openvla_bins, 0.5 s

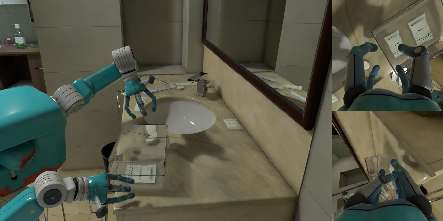R -107 223 799, 82 15 56, -57 32 76, 0, tips 0 19 112, 18 0 131, 0 24 131, -18 0 131. L -84 7 1042, 32 94 14, 18 9 -98, 61, tips 0 38 123, 37 0 123, 0 -37 123, -37 0 123. Camera 583, 0 -91 -40

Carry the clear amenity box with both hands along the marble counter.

117 129 132 130 131 130 0 128 128 128 128 128 128 128 128 128 128 128 128 144 132 162 80 79 150 126 128 128 128 128 128 128 128 128 128 128 128 128
